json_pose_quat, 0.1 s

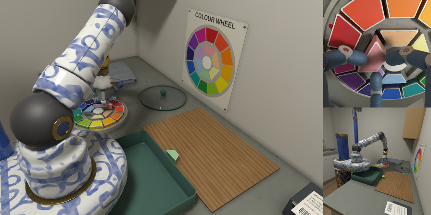R 310 433 58, -2 -1 -100, -99 -13 2, 28, tips 0 -24 132, 19 10 133, -19 9 132. Base. Camera 71 -413 614, 45 69 -56, 85 -53 3
{"arm": {"position": [0.310, 0.433, 0.058], "rotation": [0.010, 0.751, -0.661, -0.003], "gripper": 0.028, "thumb": [0.000, -0.024, 0.132], "index": [0.019, 0.010, 0.133], "middle": [-0.019, 0.009, 0.132]}, "base": [0.000, 0.000, 0.000]}

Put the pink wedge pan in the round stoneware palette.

{"arm": {"position": [0.309, 0.432, 0.057], "rotation": [0.010, 0.750, -0.661, -0.003], "gripper": 0.014, "thumb": [0.000, -0.018, 0.128], "index": [0.013, 0.006, 0.129], "middle": [-0.014, 0.005, 0.129]}}
